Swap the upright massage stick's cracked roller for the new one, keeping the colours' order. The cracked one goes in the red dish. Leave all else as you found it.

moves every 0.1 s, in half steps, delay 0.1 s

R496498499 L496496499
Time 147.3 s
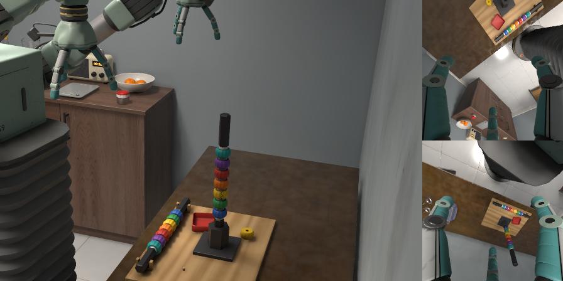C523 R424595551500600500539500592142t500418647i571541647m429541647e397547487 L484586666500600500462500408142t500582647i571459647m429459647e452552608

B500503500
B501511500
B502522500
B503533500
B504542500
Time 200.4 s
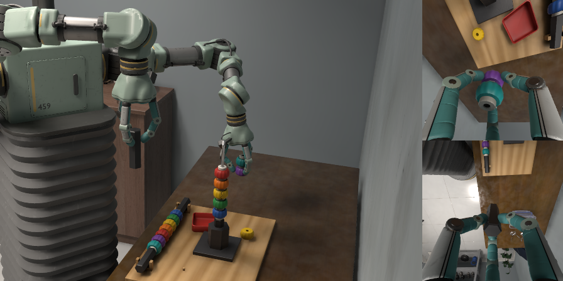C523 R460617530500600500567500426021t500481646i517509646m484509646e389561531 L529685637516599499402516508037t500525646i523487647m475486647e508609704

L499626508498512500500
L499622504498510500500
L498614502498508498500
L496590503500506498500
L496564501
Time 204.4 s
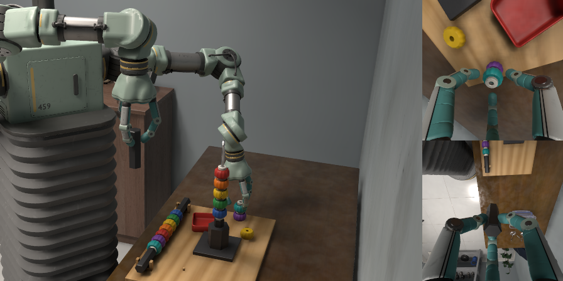C523 R460617530500600500567500426021t500481646i517509646m484509647e389561531 L529712639516599497403516517055t500535647i530482647m469482647e511614698

L494384491500492500500
L491376483500488500500
L485374470500486500500
L480376459500484500500
L474382448500484500500
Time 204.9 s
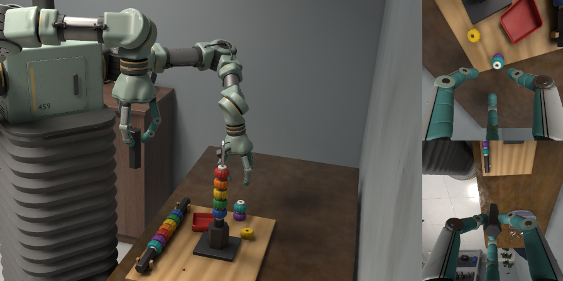C523 R460617530500600500567500426021t500481646i517509646m484509647e389561531 L529688636516599498402516511058t500537647i532481647m468481647e508609704

L471388438500482502500
L469392430500480502500
Re507502503 L466396425500480500500e538478416
L464400421500482500500
L463400419502482500500
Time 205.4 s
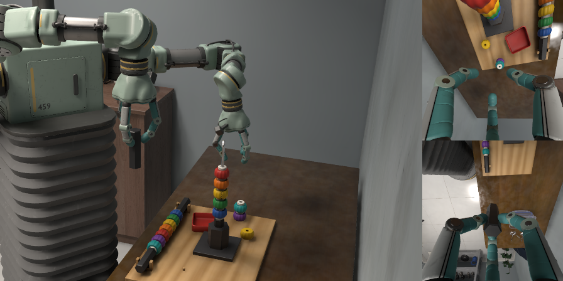C523 R460617530500600500567500426021t500481646i517509646m484509647e389561531 L523665623515599500401515498058t500537647i532481647m468481647e513607693

L463402419502482500500
L463402419500482500500
L464402421500484500500
L464404423500488500500
L468416433500492500500
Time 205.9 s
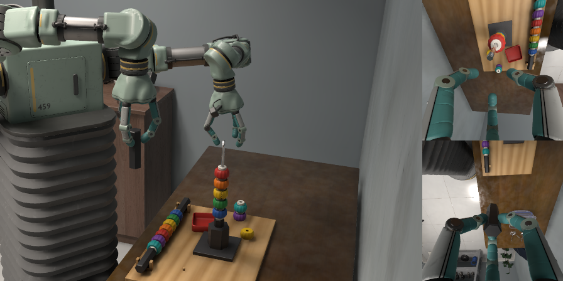C523 R460617530500600500567500426021t500481646i517509646m484509647e389561531 L516645606515599502402516485058t500537647i532481647m468481647e519599673

L474434446500494500500
L481464463
L488490478500496500500
L492502489
hold
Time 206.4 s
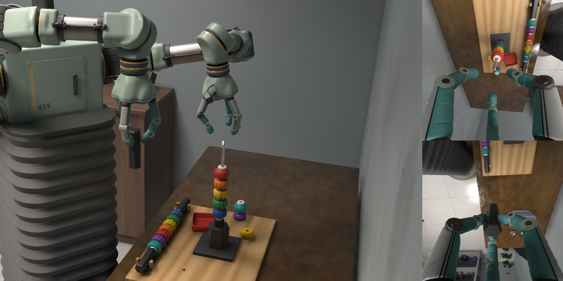C523 R460617530500600500567500426021t500481646i517509646m484509647e389561531 L512633595515599503403515481058t500537647i532481647m468481647e520591659

hold
hold
L496498501
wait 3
L496498501
Ri491493495m510493495
L496498501
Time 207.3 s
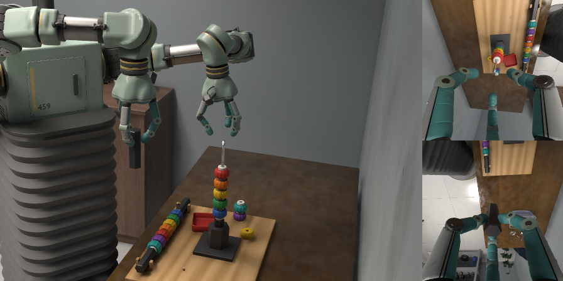C523 R460617530500600500567500426021t500481646i517509646m484509647e389561531 L511634594515599503403515480058t500537647i532481647m468481647e520591659

hold
hold
L496512503499500494500
L496530503500500490500
L494554503503500481500
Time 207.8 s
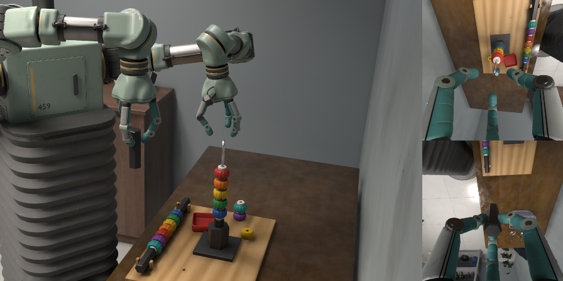C523 R460617530500600500567500426021t500481646i517509646m485509647e389561531 L511635594516599503403516480058t500537647i532481647m468481647e520592659

L494572501505500473500
L492586499506500466500
L489594498508500464500e502522455
L490598500507500468500e500516453
L492598501506500475500e497512452
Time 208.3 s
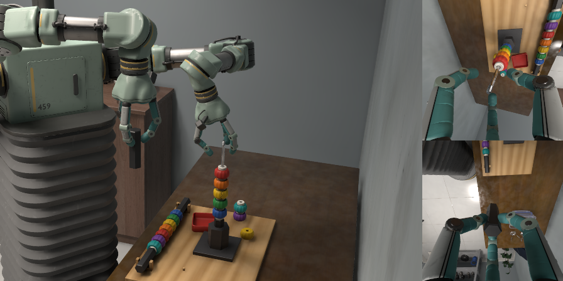C523 R460617530500600500567500426021t500481646i517509646m485509647e389561531 L511650594534594507408535481058t500537647i532481647m468481647e520597654

L494594503503500483500e500518465
L496588503
L496572501
L498554500
L498530500
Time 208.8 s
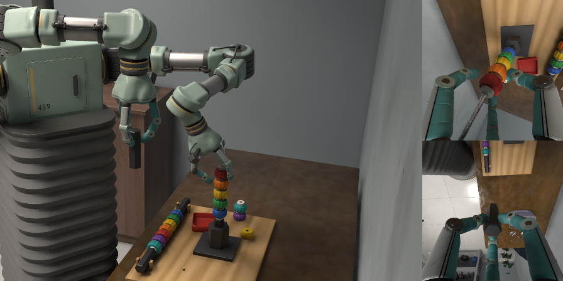C523 R460617530500600500567500426021t500481646i517509646m485509647e389561531 L511670594545589509413546482058t500537647i532481647m468481647e520601647

hold
hold
Lt500496500i496503500m503503500
Lt500495500i495503500m504503500
Lt500495500m504503500
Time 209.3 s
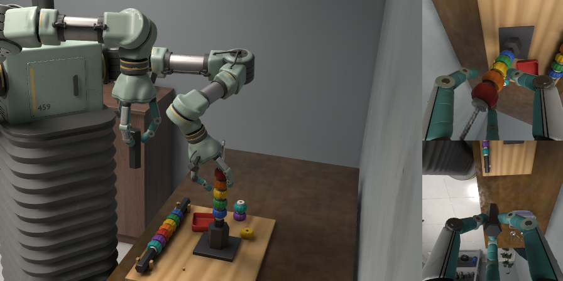C523 R460617530500600500567500426021t500481646i517509646m485509647e389561531 L511674594545589509413546482057t500536647i531482647m469482647e520604647

Lt500495500i495503500m504502500
Lt500495500i495503500m504502500
Lt500495500i495503500m504502500
Lt500495500i495503500m504502500
Lt500499500i497502499m502501500
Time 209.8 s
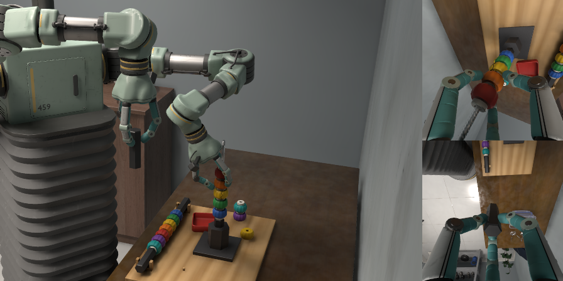C523 R460617530500600500567500426021t500481646i517509646m485509647e389561531 L511674594545589509413546482042t500528647i524486647m474485647e520604647

Ri490494495m509492495 Lt500497498i495503497m505503498
hold
Lt500497499i495503498
hold
Li496502499
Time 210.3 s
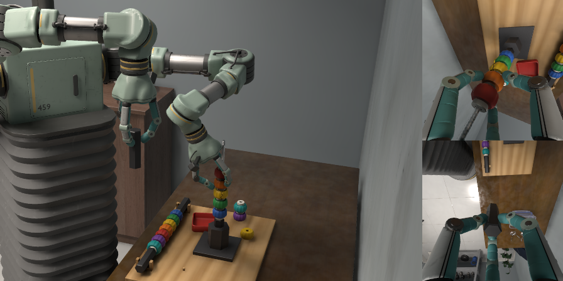C523 R460617530500600500567500426021t500481646i517509646m484509647e389561531 L511674594545589509413546482040t500528646i524487646m475486646e520604647

Lm504502499
hold
L496488501
L496472501
L496450501
L496430501
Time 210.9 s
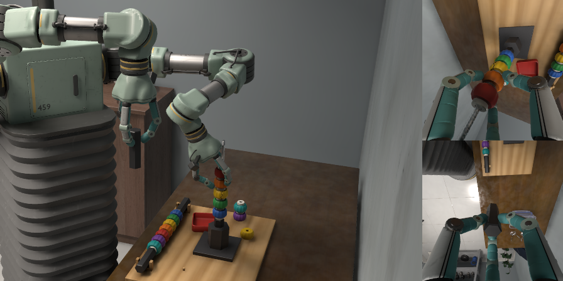C523 R460617530500600500567500426021t500481646i517509646m484509647e389561531 L511673594545589509413546482040t500528647i524487647m475486647e520603647

L496428501497500509500
L498440502496500523500
L503456504494500536500
L507464503491500542500
L507466503489500543500i495501499
